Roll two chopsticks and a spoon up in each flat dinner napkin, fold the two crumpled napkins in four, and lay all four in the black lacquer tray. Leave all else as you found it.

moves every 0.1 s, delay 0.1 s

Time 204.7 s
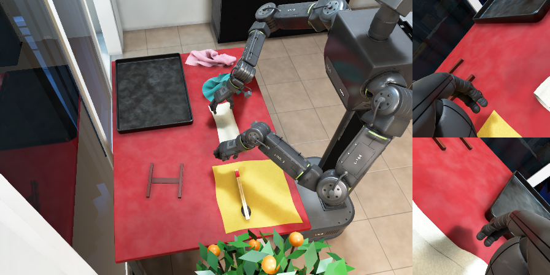C554 R513771489508600502403508478060t513503604i520575605m505576606r492534555l482533549e562709561 L515771428500600500599500490044t513489604i520432605m506432605r492466555l482467550e596737377

R503499497t500506500i500496500m500495500 L501499494
R505500495500500501500t500506500i500496500 L502499488500499500500
R508501493499500502500t500505500i500496500m500495500 L503500480500498500500
R510502490499501503500t500504500i500495500m500496500 L504500473500497500500
R513503488499501503500t500503500i500499500m500498499 L505499464500497500500
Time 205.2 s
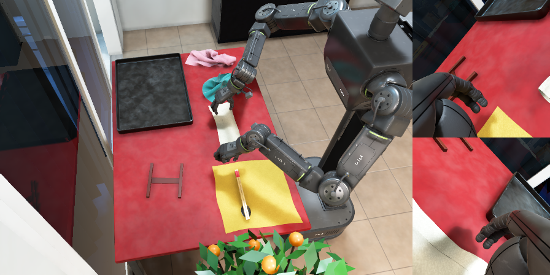C554 R514771487507600501403507478048t513510604i520570605m505570606r492534555l482532550e562710561 L515771424500600500600500491044t513489604i520432605m506432605r492466555l482467550e598736374

R515504486500501503500t500508500i500497500m500496499r500500498l500501498 L505499456500496500500
R516506484499500504500t500501500i500499500m500499500r500499500l500501500 L505500450500495500500e516487471
R516508484499501504500t500499500r500500501 L505500447500494500500
R515510486r500500501l500500501 L505499448500493500500
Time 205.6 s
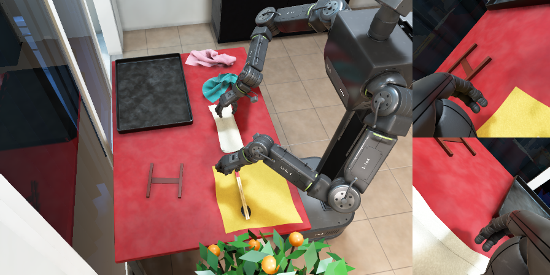C554 R519773482503600501402503479041t513514604i520568606m505567605r492533555l482533549e563714558 L516771409500600500600500496044t513489604i520432605m506432605r492466555l482467550e604732365

R514511488500501503500 L505499451500493500500
R511513491500500502500e500508492 L505500454500494500500
R509514494 L504501458499494500500
R506514497 L503502462499494500500
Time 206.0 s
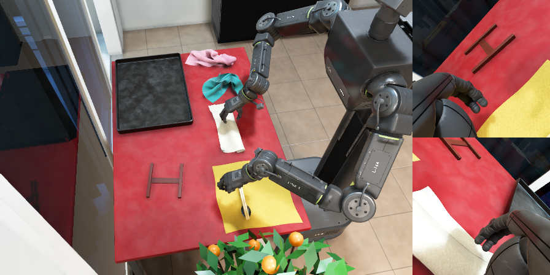C554 R523777478500600500402500480043t513512604i520568606m505567605r492534556l482533550e563718555 L518771392500600500600500503045t513489604i520432605m506432605r492466555l482467550e609728357

R505514498 L503503466500494500500
R503512499 L502503471500494500500
R501511500 L502503474500495500500
R501509501 L502503479500496500500
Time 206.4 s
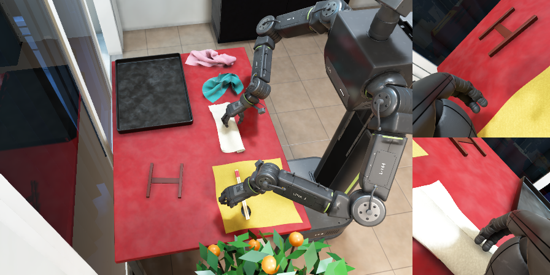C554 R524782477500600500402500479043t513512604i520568606m505567605r492534556l482533550e564720554 L518772380500600500599500511045t513489604i520432605m506432605r492466555l482467550e612726354

R501508501 L502502482500496500500
R501506501 L502501486
R500505501 L501501490499498500500
hold
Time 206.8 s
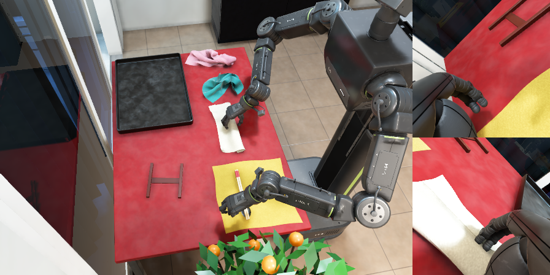C554 R524784477500600500402500479043t513512604i520568605m505567605r492534556l482533550e565721554 L519773374500600500599500515045t513489604i520432605m506432605r492466555l482467550e613725353

L500500498
hold
Ri500499500
hold
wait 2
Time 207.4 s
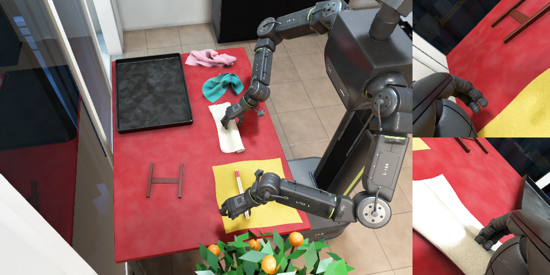C554 R524785477499600500402499479043t513512604i520567605m505567605r492534556l482533550e565721554 L518773373500600500599500515045t513489604i520432605m506432605r492466555l482467550e613725353

L501499502
Rm500500501
L500499502
hold
hold
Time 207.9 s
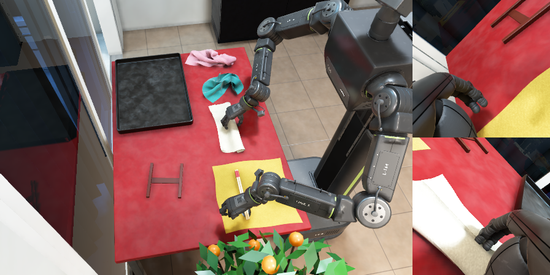C554 R524785477499600500402499479043t513512604i520567605m505567605r492534556l482533550e565721554 L518773373500600500599500515045t513489604i520432605m506432605r492466555l482467550e613725353

hold
Rt500503500i500497500m500498501
Rt500505500i500495500m500495501
Ri500495500m500495500
Rt500504500i500494500m500495500
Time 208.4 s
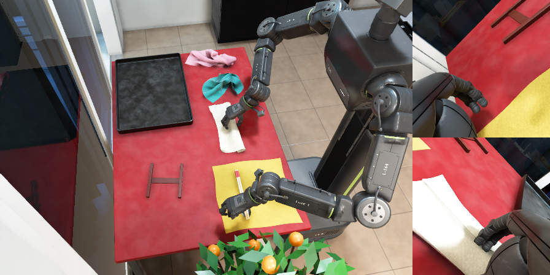C554 R524785477499600500402499479036t513515604i520563606m505564605r492534556l482533550e565721554 L518773373500600500599500515045t513489604i520432605m506432605r492466555l482467550e613725353

Rt500504500i500494500m500495500
Ri500494500
Rt500505500i500493500m500495500
Ri499492499m500495500
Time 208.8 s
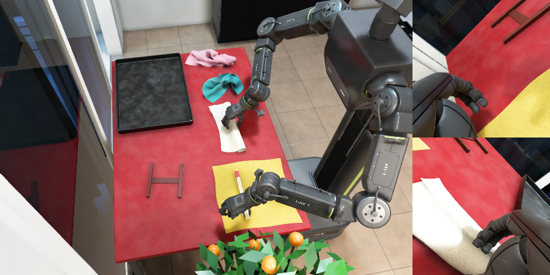C554 R524784477499600500402499479034t513515605i521560606m505562605r492534556l482533550e565721554 L518773373500600500599500515045t513489604i520432605m506432605r492466555l482467550e613725353

Rt500502500i499497499m500495500
Rm500495500
Rm500495500
Rt500507499i500497500m500499500
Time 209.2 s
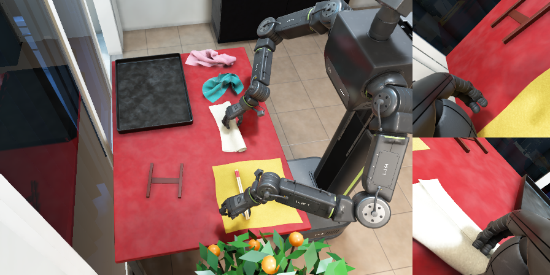C554 R524784477499600500402499479032t512514605i520558605m506558605r492534556l482533550e565721554 L518773373500600500599500515045t513489604i520432605m506432605r492466555l482467550e613725353

Rt501513498i500494499m500497499r500500498l500500499
Rt501519496i499492498m499494498l500500498
Rt502518496i499491498r500500497l501500498
Rm500494499l501500498
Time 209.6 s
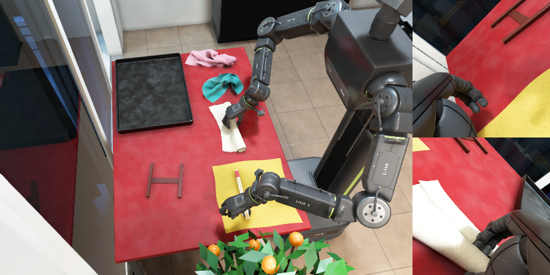C554 R524784477499600500402499479020t512523604i520555605m505556604r492534554l482533548e565721554 L518773373500600500599500515045t513489604i520432605m506432605r492466555l482467550e613725353

Rt502512497i499492498m500495499r500500498l501500498
Rm500495499r500500498l500500498
Rt501509498i499494499r500500498l500500498
Rm500496499r500500498l500500498
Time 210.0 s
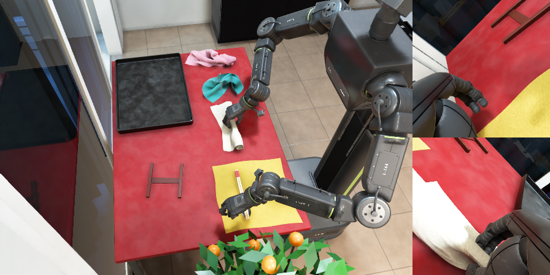C554 R524784477499600500402499479012t513527603i519551604m505553603r492533551l482533546e565721554 L518773373500600500599500515045t513489604i520432605m506432605r492466555l482467550e613725353

Rr500500498
Rt501510497i500493498m500495499r500501498l500501498
hold
Rr500501499
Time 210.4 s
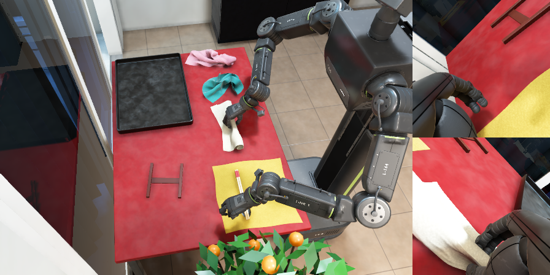C554 R524784477499600500402499479011t513527603i520550604m505552604r492534549l482534544e565721554 L518773373500600500599500515045t513489604i520432605m506432605r492466555l482467550e613725353

Rr500501499l500501499
hold
Rt501511497
Rr499501499
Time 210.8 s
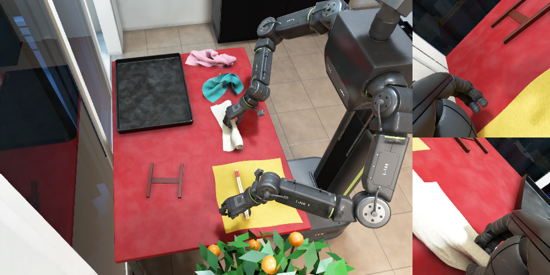C554 R524784477499600500402499479010t513528603i520549604m505551603r492535548l482535543e565721554 L518773373500600500599500515045t513489604i520432605m506432605r492466555l482467550e613725353

Rm500496499
Ri499494499m500496499
hold
Rt501511497m499495499
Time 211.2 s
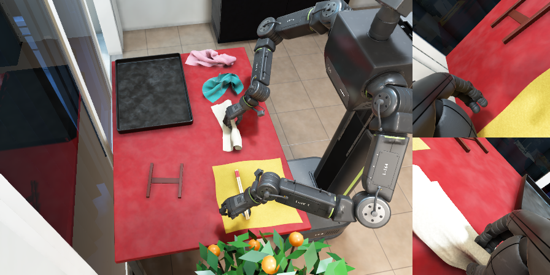C554 R524785477499600500402499479009t513528603i520549605m506551604r491536547l482535543e565721554 L518773373500600500599500515045t513489604i520432605m506432605r492466555l482467550e613725353

Rr500501500
Ri498494498
Rt501512496i498493498m500495499
hold
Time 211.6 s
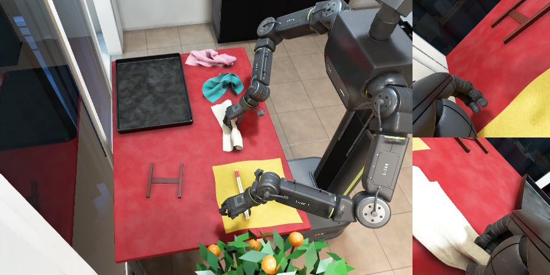C554 R524785477499600500402499479009t513528604i519549605m505550604r491536547l482535543e565721554 L518773373500600500599500515045t513489604i520432605m506432605r492466555l482467550e613725353

hold
Rm500495498
Rt501513496
hold
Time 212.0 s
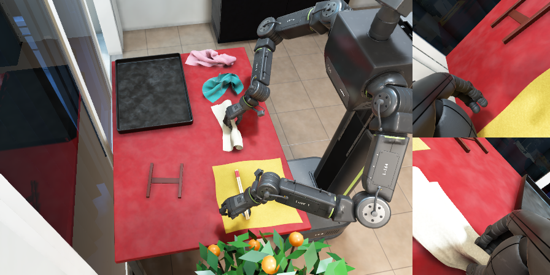C554 R524784477499600500402499479009t513528604i519548605m505550604r491536547l482535543e565721554 L518773373500600500599500515045t513489604i520432605m506432605r492466555l482467550e613725353

hold
Rm500495499
hold
hold
